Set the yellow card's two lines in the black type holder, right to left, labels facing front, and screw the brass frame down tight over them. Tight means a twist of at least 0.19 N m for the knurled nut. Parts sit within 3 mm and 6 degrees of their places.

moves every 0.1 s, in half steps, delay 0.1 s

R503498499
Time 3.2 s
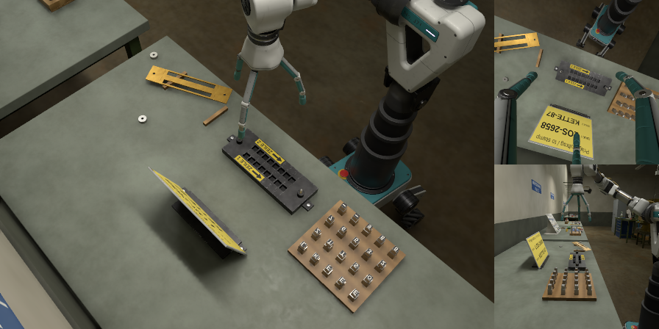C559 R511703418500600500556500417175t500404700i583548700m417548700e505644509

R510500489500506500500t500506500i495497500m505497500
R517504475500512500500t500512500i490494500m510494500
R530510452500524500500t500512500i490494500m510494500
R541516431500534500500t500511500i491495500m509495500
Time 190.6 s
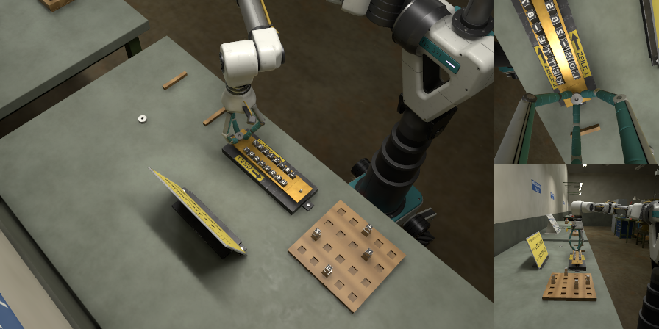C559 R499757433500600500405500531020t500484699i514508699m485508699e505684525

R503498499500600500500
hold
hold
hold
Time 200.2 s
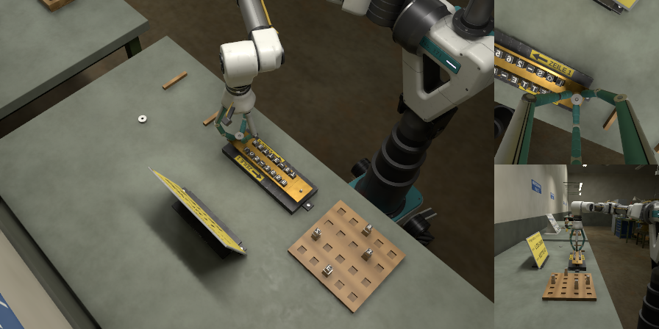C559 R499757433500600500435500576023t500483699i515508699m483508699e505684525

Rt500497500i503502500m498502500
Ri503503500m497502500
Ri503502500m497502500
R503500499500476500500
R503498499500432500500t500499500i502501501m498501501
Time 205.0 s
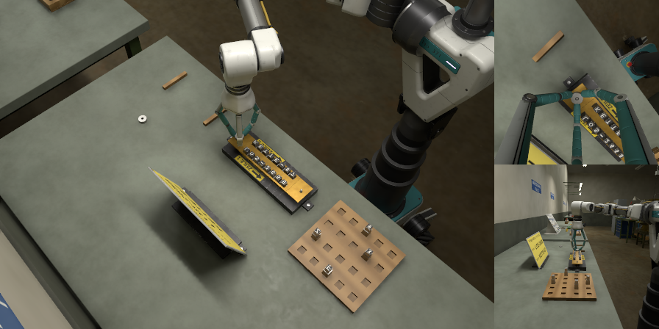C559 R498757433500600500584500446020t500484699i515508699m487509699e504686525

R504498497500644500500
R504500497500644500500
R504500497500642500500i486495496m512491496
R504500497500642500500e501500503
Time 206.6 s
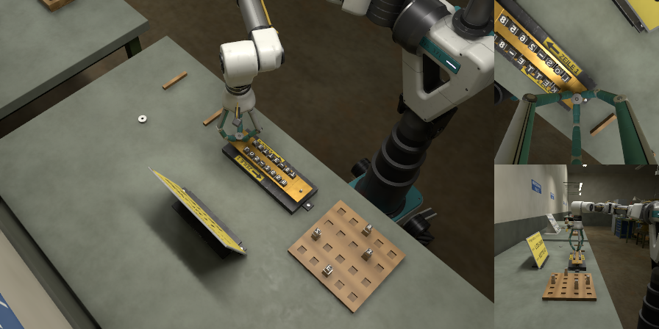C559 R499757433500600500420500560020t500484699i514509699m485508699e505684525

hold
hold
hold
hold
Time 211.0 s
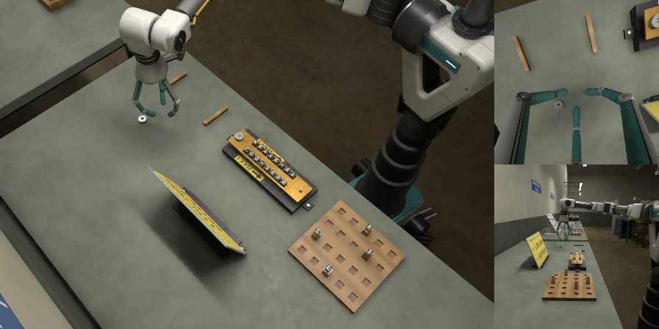C559 R441750451501600500516500401039t500474699i523513699m478513699e503684520

R422506526499382502500
R433520523501406503500
R448536519501436503500e490514466
R470544512501466503500e495514479
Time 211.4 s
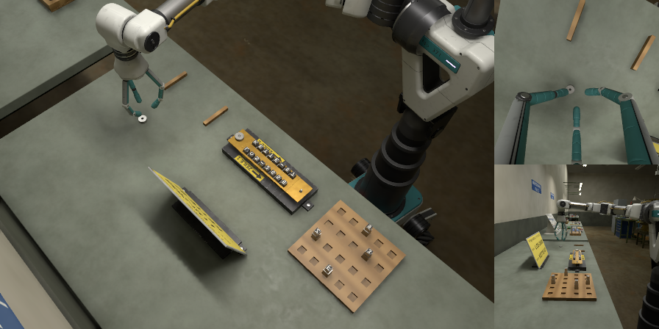C559 R430752455501600500564499423039t500474699i523513699m478513699e501685515

R487540505
R498524499
hold
R504502500
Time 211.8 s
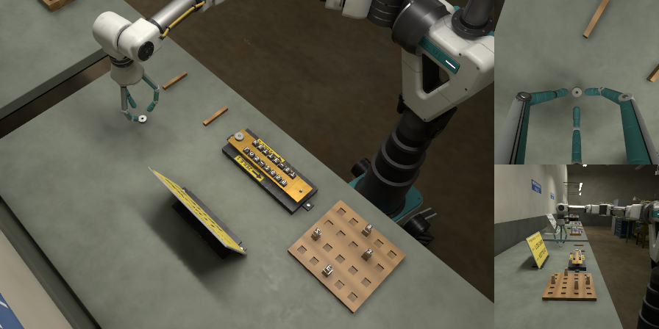C559 R427759456500600500571500430039t500474699i523513699m478513699e501687513

hold
hold
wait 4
R504494500
hold
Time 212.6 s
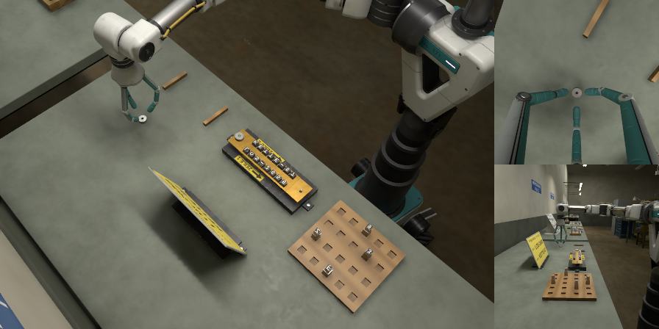C559 R427759456500600500571500430039t500474699i523513699m478513699e501687513

hold
R504510500
R503522499
R503534499
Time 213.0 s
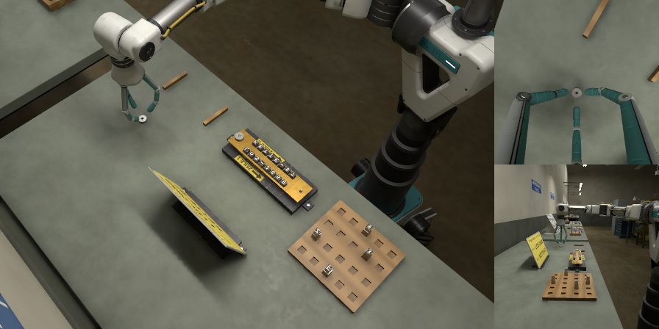C559 R427760456500600500571500430039t500474699i523513699m478513699e501687513

R503534499
R503530499
R504524500
R504514500
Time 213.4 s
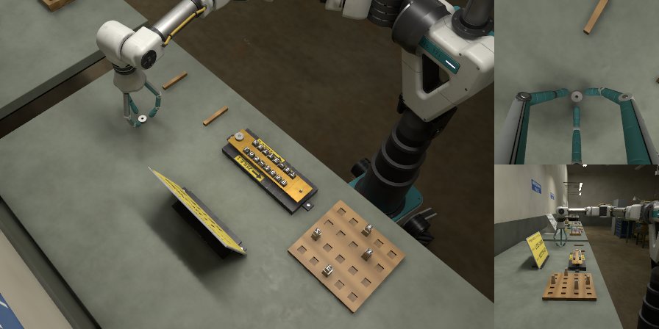C559 R427766456500600500571500430039t500474699i523513699m478513699e501690513

hold
hold
R503498499
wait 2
Rt500504500i496497500m504498500
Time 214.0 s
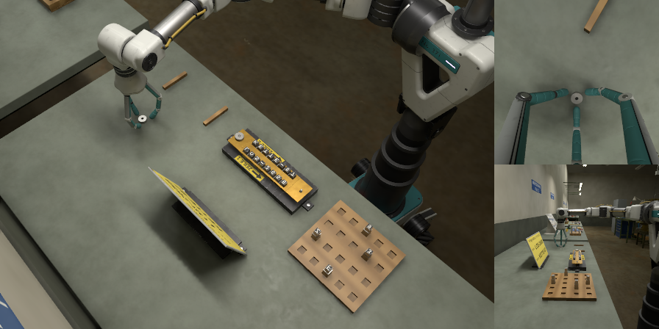C559 R427767456500600500571500430039t500474699i523513699m478513699e501691513

hold
Rt500504500i496497500m504498500
Rt500504500i496498500m504498500
Rt500504500i496498500m504498500
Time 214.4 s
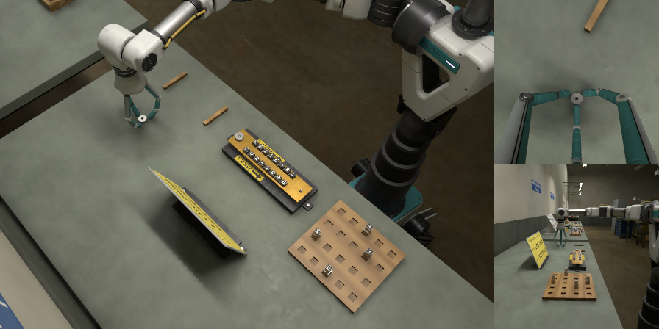C559 R427767456500600500571500430028t500479699i518510699m483510699e501691513

Rt500504500i496498500m504498500
Rt500504500i496498500m504497500
Rt500501500i498499500m501499500
Rt500504498i493496497m506496497
Rt500508497i488494495m511494495
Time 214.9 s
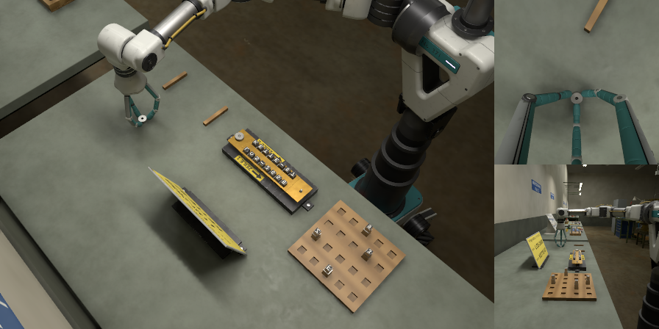C559 R427767456500600500571500430023t500482699i515509700m484509700e501691513

Ri489494496m511494496
hold
R504496500
hold
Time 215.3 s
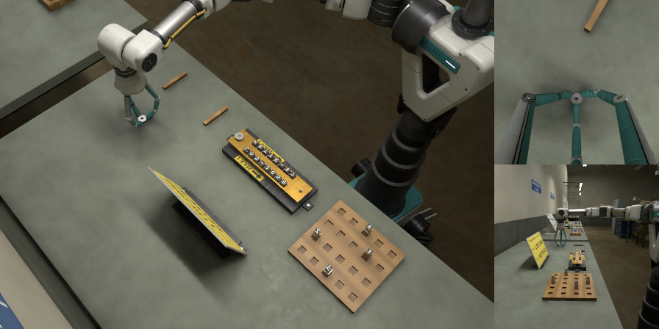C559 R427767456500600500571500430021t500483699i514508699m485508699e501691513

hold
R504476500
R504452500
R505416498500498500500
R512394493500492500500e501456494
R538396477500466500500
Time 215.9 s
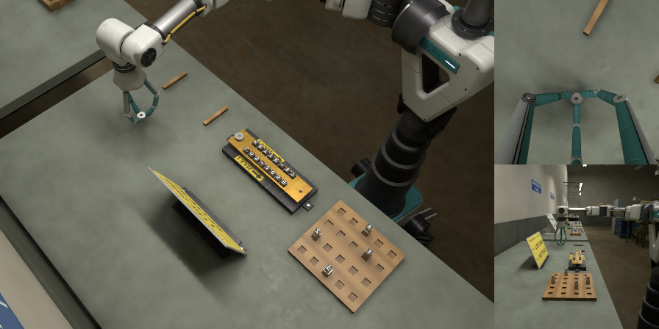C559 R427762456500600500571500430021t500483699i514508699m485508699e501689513

R571414459500440500500
R602446443501418498500
R617472435500410500500
R624490430500408500500
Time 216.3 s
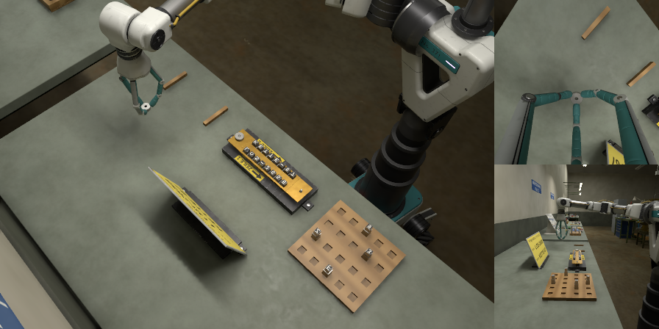C559 R438747450500600500590500457021t500483699i514508699m485508699e502683517

R627496429500408500500e502500510
R627496429501408498500e500498500
R627496429501408498500e498498495
R628496427501408498500i491494497m511496497e496498485
